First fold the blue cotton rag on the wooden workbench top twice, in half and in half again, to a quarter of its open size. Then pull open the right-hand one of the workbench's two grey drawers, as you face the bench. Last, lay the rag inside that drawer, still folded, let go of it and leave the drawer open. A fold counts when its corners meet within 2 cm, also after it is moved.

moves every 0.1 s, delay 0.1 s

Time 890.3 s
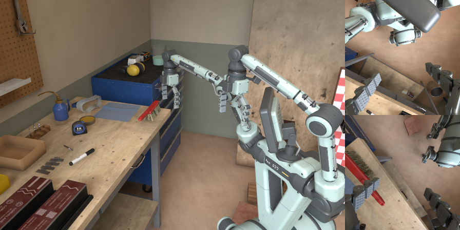C526 R494658595500600500545500411116e555615538 L553630498500600500545500411116e613609454

hold
R500498500 L500498500
R500492500e500491500 L500491500e500491500
R500483500e500482500 L500483500e500482499
R500477500e500478500 L501477500e500478500
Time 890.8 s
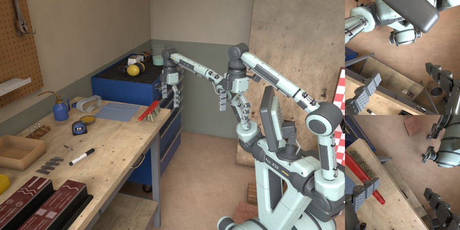C526 R494655595500600500545500411116e555614538 L553627498500600500545500411116e613608454

R500474500e500479501 L500474500e501478506
R500475500e500479501 L499475500e502478506
R500478500e500479500 L500479500e501479502
R500481500e500480500 L500481500e499480498
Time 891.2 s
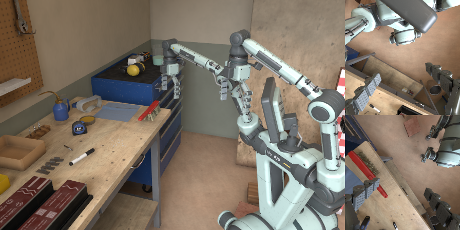C526 R494644595500600500545500411116e555604538 L553616498500600500545500411116e614598456

R500481500e500480500 L500480500e499480499
R500482500e500480499 L500482500e498481496
R500486500e500480498 L500487500e500481494
Re500488498 L500494500e501488496
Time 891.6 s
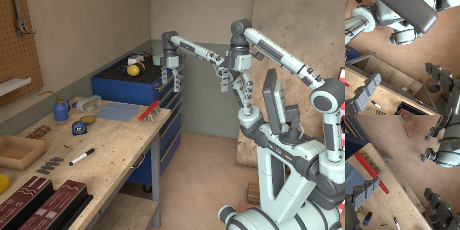C526 R494636595500600500545500411116e555595538 L553608498500600500545500411116e613589455

hold
L500500500
hold
hold
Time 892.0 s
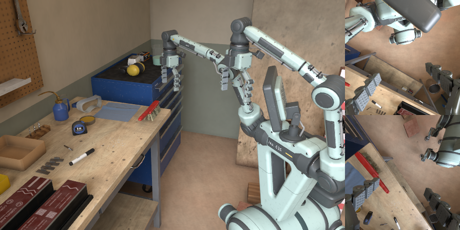C526 R494635595500600500545500411116e555592538 L553607498500600500545500411116e613586454

R495499501500498501460
R487498503501496502460
R474497506502493504460
R463497509503490505500
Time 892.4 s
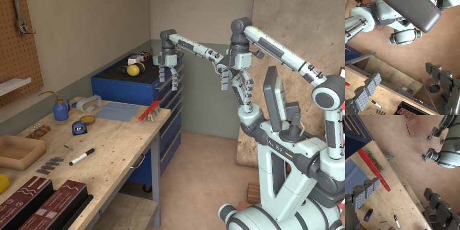C526 R490634595498600501549502413116e554593539 L553607498500600500545500411116e613586454

R453497512504486507460e481506523
R446498513504484509460e480507527
R444500514505482510460e478510528
R443502514506481510460e476513527
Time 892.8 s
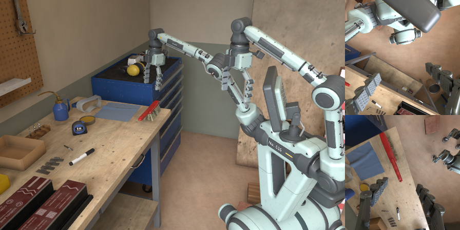C526 R469633601487599505566513426073e545596549 L553607498500600500545500411116e613586454

R443505515507480510460e476516527
R443508515508479510467e476518527
R445512516509477510500
R447515516510475510500
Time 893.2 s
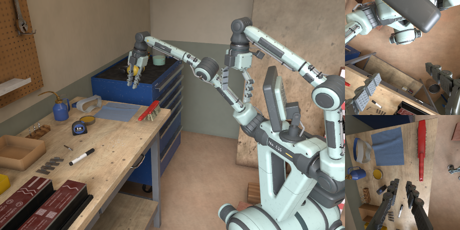C526 R444636607472595509583529452017e534603562 L553607498500600500545500411116e613587454

R451518516511475509500
R454520517512475509500
R458522517513476509500
R462523516514476508500
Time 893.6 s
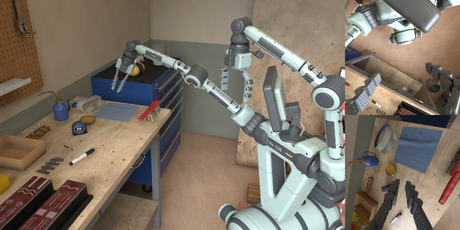C526 R423645614456589511589544492018e524614572 L553607498500600500545500411116e613586454

R466524516515476507500
R469526517516477506500
R472527517517477506500
R474527517518478506500
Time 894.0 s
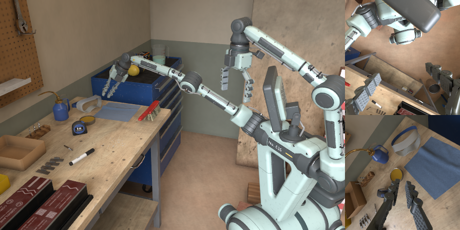C526 R409656621444582513580549533018e519624578 L553607498500600500545500411116e613586454

R477528517518479505500
R479528518519479504500
R481528518520479504500e492519505
R483529518521480504500
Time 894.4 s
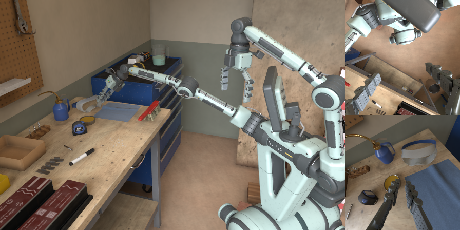C526 R399668629435574515560539569018e515632582 L553607498500600500545500411116e613586454

R484528519522481503500
R486527519522482503500e494520507
R489524517520485502500e495518503
R492520514517488502500e496515503
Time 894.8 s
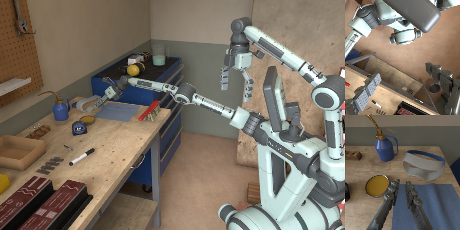C526 R393680637427566518536515592018e513641585 L553607499500600500545500411116e613587454

R495513510512491501500e498512503
R498509507507495501500
R499503503503498501500
R500501501
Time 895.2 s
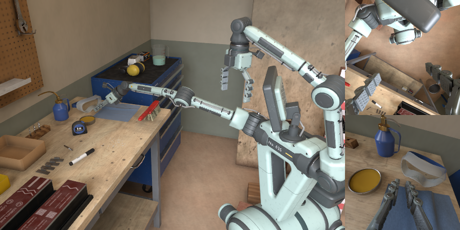C526 R391685641424562520525501597018e511646587 L553607498500600500545500411116e613586454

hold
hold
R500501500
R500504500
R499506501
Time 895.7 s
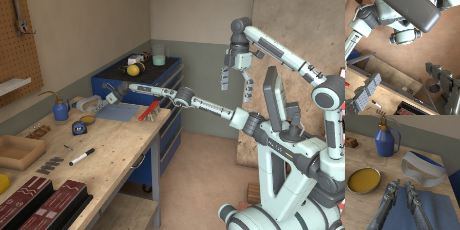C526 R391685641424561520525500597018e511646587 L553607498500600500545500411116e613586454

R499506501
R500505501
R500505500
R500506500
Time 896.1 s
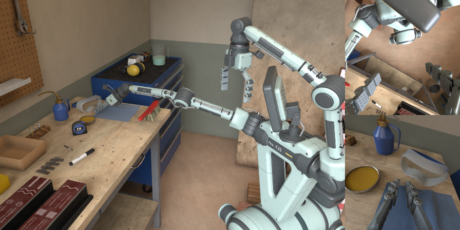C526 R390688641424561520525500597018e511648587 L553607498500600500545500411116e613586454

R500506500
R500505500
R500505500e498504497
R500507500
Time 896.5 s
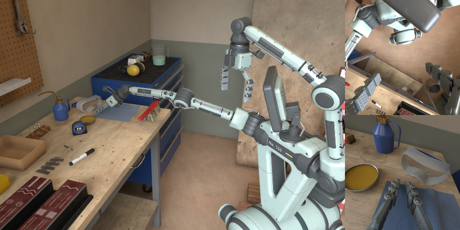C526 R390690641423561520525501597018e511648587 L553607498500600500545500411116e613586454

R500509500
R500501501
hold
hold
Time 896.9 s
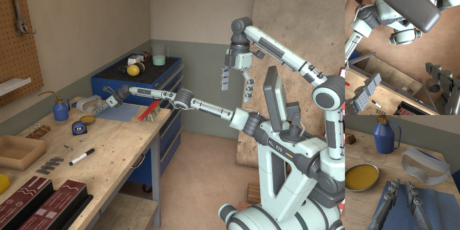C526 R390690641423561520525501597018e510649586 L553607498500600500545500411116e613586454

hold
hold
hold
R500503500500500499491
R500504500500500499491
